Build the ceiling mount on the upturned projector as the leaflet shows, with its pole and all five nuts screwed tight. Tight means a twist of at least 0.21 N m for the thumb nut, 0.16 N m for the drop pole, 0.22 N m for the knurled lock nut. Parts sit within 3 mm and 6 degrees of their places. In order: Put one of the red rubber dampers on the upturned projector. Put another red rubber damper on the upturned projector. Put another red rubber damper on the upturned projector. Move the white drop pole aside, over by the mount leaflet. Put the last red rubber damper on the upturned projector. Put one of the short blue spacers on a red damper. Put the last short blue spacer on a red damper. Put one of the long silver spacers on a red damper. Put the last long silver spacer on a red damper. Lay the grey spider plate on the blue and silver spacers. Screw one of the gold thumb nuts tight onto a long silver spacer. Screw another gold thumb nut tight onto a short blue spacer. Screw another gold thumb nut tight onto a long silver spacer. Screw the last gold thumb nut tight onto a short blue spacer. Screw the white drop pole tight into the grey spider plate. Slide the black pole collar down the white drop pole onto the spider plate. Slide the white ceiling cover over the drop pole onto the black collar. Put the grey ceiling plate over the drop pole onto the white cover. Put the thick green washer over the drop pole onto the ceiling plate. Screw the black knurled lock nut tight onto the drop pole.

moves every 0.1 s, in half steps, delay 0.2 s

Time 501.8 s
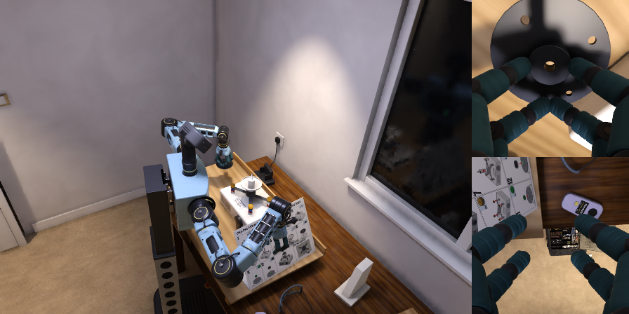C537 R549796500500600499546499411038t519473631i519528631m481527631r481473631e501772450 L493835687501600501595499467029t519522630i519477631m481494626r481505625e416776690

L597394401498476499500
L597392401498478499500e651464507
L597392401498480499500e653456493
L596394402500482500500e649444478
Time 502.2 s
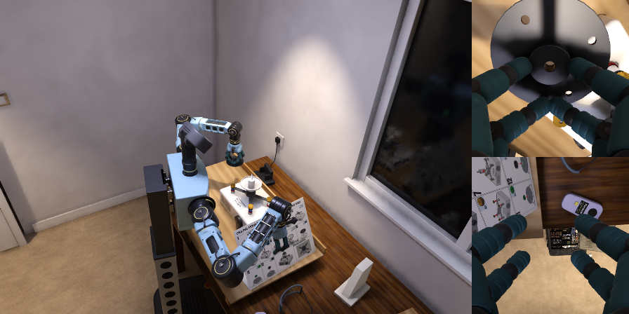C537 R549796500500600499546499411038t519473631i519528631m481527631r481473631e501772450 L509818672500600501598500480028t519522630i519477631m481494626r481505625e437774696

L589406405500484500500
L570444424500488500500
L548484445498492499500
L524506470t499482494r500492496
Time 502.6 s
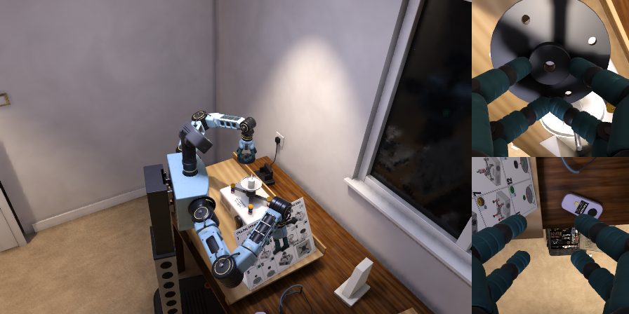C537 R549796500500600499546499411038t519473631i519528631m481527631r481473631e500772450 L525802656500600501600500491028t519522630i519477631m481494626r481505625e462766694

L509510489499498497500
L501504498
hold
hold
